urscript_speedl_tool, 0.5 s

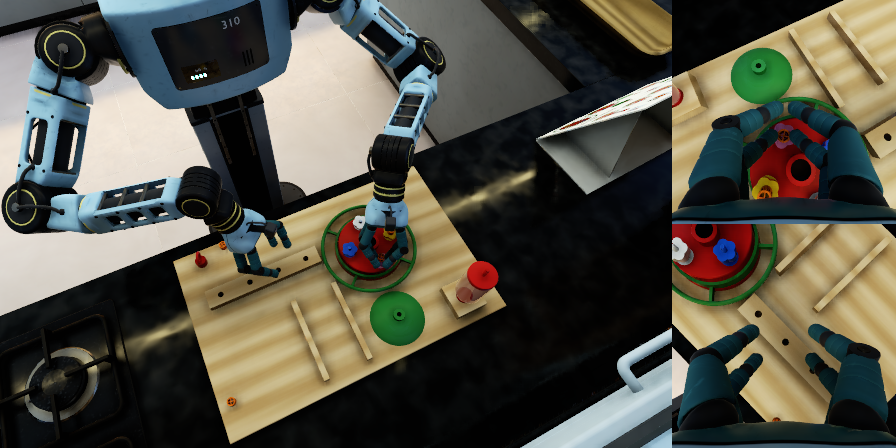R -121 786 328, 45 88 -15, -32 0 -95, 50, tips 19 -33 131, 19 33 131, -19 33 131, -19 -33 131. L 102 794 328, -4 78 -63, -100 0 7, 4, tips 19 11 129, 19 -8 129, -19 -14 131, -19 14 130. Base. Camera 880, 1 89 46, 100 -1 0

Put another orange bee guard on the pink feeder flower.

speedl(in_tool([0.000, 0.000, 0.000, 0.00, 0.00, 0.00]), a=5) # right
rq_move(140) # right
set_thumb([0.000, 0.000, 0.000]) # right
set_index([0.000, 0.000, 0.000]) # right
set_middle([0.000, 0.000, 0.000]) # right
set_ring([0.000, 0.000, 0.000]) # right
speedl(in_tool([0.000, 0.001, 0.001, 0.00, 0.00, 0.00]), a=5) # left
rq_move(248) # left
set_thumb([0.000, 0.007, 0.003]) # left
set_index([0.000, -0.010, 0.003]) # left
set_middle([0.000, -0.010, 0.004]) # left
set_ring([0.000, 0.010, 0.003]) # left
set_base([0.000, 0.000, 0.000])
